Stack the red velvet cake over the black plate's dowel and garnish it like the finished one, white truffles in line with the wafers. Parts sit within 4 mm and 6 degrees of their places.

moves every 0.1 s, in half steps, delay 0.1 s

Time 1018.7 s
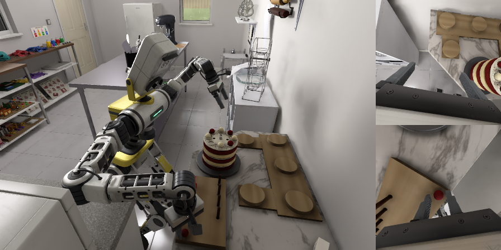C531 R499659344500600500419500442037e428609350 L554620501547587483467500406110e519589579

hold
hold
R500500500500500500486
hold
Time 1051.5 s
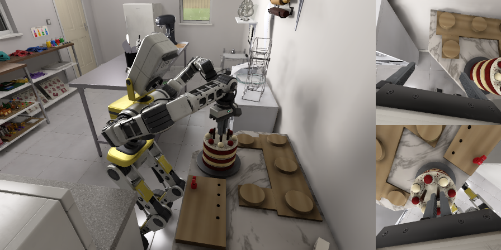C531 R538621428500600500418500442010e480577387 L554620501547587483467500406110e519589579

hold
R500502500
hold
hold
R500500500500500500509
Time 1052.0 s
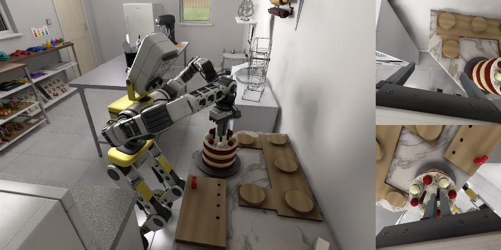C531 R538622428500600500418500442010e480576387 L554620501547587483467500406110e519589579

hold
R500496500
R500482500
R500464500500502500500
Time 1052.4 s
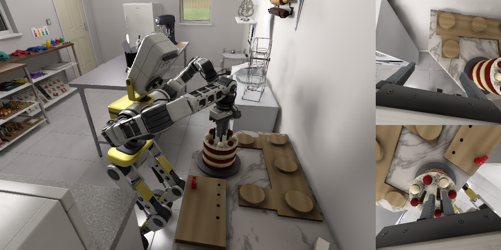C531 R538621428500600500418500442019e479576388 L554620501547587483467500406110e519589579

R494452494500512500500
R487452487500524500500
R476476472500532500500
R465506458500534500508e460492461
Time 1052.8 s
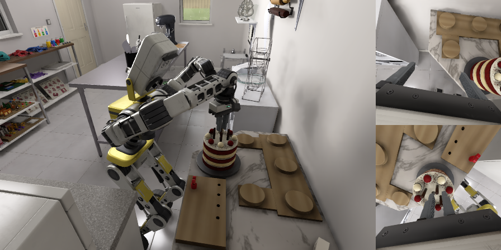C531 R537613427500600500413500450019e478573388 L554620501547587483467500406110e519589579

R455534445500534500500e451500446
R449550440500534500500e445512437
R448558438500534500500e444520435
R448558438500534500500e443522441
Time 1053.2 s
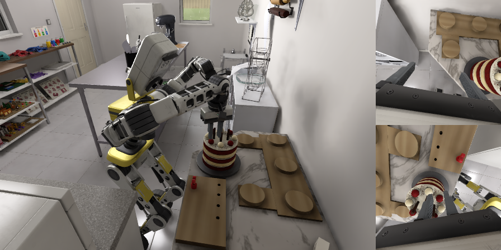C531 R527620414500600500403500477027e465575374 L554620501547587483467500406110e519589579

R447556439500534500500e442524446
R447556439501534502500e440528452
R449556440500534500500e441530456
R454556444498532501500e445530463
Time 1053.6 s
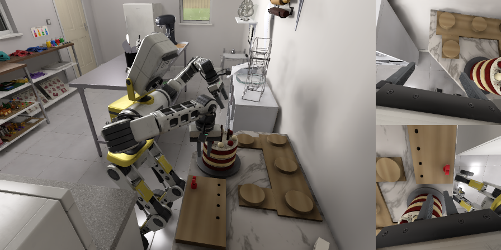C531 R515632401500600500400500502027e451581363 L554620501547587483467500406110e519589579

R465554458498528501500
R476548472500522500500
R487528487500512500500
hold
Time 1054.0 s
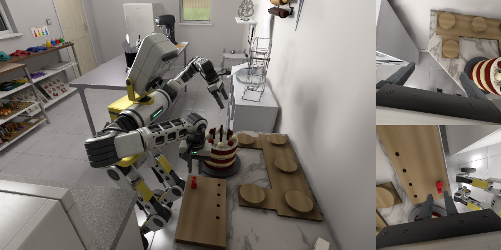C531 R509642393500600500402500520027e445585359 L554620501547587483467500406110e519589579

hold
hold
R502500499
R501510502500502500500
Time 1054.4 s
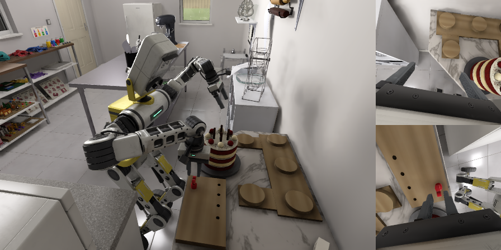C531 R508643393500600500402500522027e445586358 L554620501547587483467500406110e519589579

R502526503
R501538502
R500542500
R498536501
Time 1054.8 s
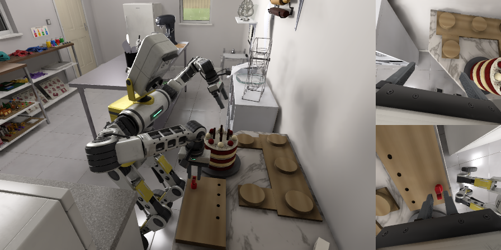C531 R508650393500600500403500523027e446589358 L554620501547587483467500406110e519589579

R500524500
R500512500e503498501
hold
R501500502500500500500
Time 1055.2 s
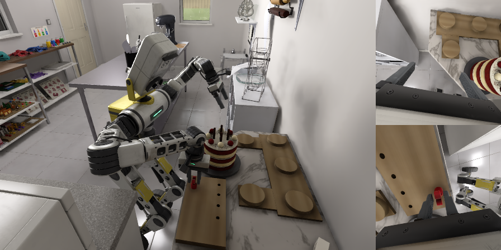C531 R508654393500600500403500523027e446589357 L554620501547587483467500406110e519588579

R500500500
R500500500500500500484
hold
hold
hold
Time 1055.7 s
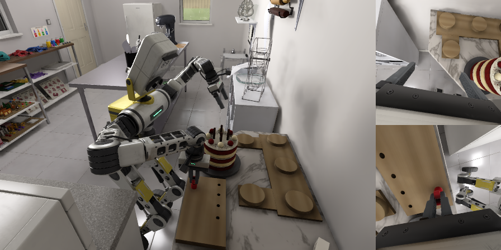C531 R508654393500600500403500523012e447589357 L554620501547587483467500406110e519588579

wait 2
R500488500
R502472503
R513450518
R525432534
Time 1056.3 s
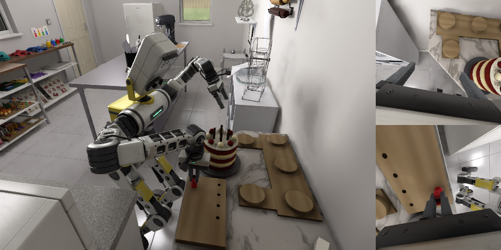C531 R509650394500600500403500523012e447587359 L554620501547587483467500406110e519588579

R534422545501498502500e538456535
R535418546e538454540
R535416546500498500500e538456543
R534416548e537460545
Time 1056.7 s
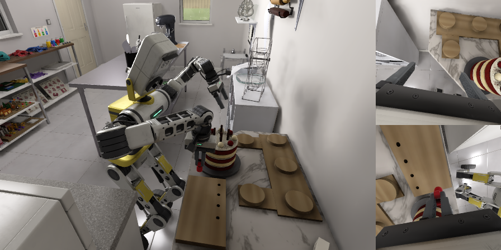C531 R515635402500600500402500522012e453580364 L554620501547587483467500406110e519589579

R534416548500498500500e536462548
R535416546e536464551
R535418546500498500500e536466555
R536420548e537468562
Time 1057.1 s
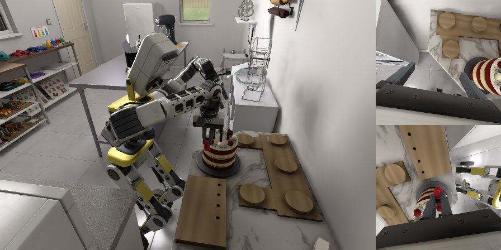C531 R523614413499600500402499520012e464570378 L554620501547587483467500406110e519588579

R540426555500498500500e542474568
R545440562e547480574
R551470569500498500500e551492577
R553504571e551504569
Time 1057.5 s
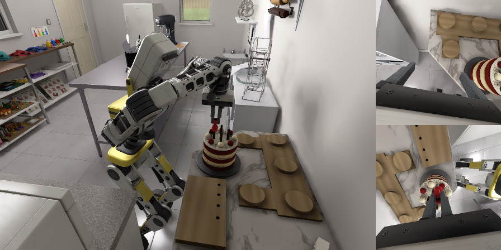C531 R532600426499600500402499519012e474565394 L554620501547587483467500406110e519588579

R538548552499498498500e537518534
R521580527501498497500e521524496
R508582509502498499500e511524479
R503564501e506518480
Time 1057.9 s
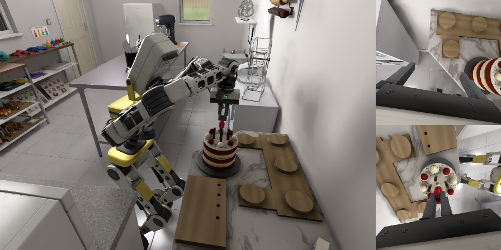C531 R539609435500600500402500518012e479568398 L554620501547587483467500406110e519589579

R500536500
hold
hold
hold
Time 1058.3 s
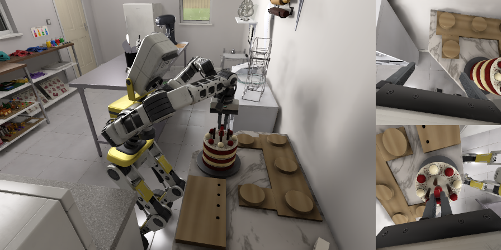C531 R539618435500600500402500517012e480571395 L554620501547587483467500406110e519588579

R500506500
R501514502
R501518502
R500516500
R500516500
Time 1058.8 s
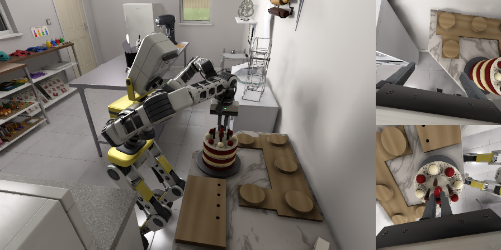C531 R540620436500600500401500517012e481572395 L554620501547587483467500406110e519589579

R500518500
R500514500
R500510500
hold
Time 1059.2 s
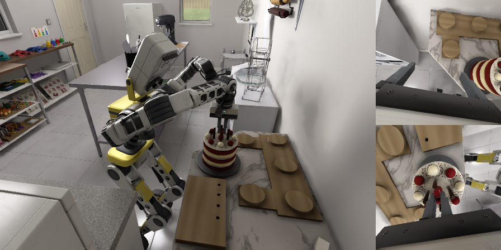C531 R539624436500600500402500517012e481573394 L554620501547587483467500406110e519589579

hold
hold
R500502500500500500505
hold
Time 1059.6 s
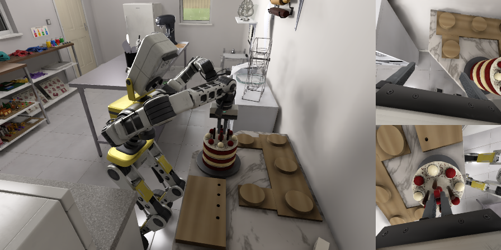C531 R539624436500600500402500517017e481573394 L554620501547587483467500406110e519589579

hold
hold
R500488500
R500468500
R500448500e493480516
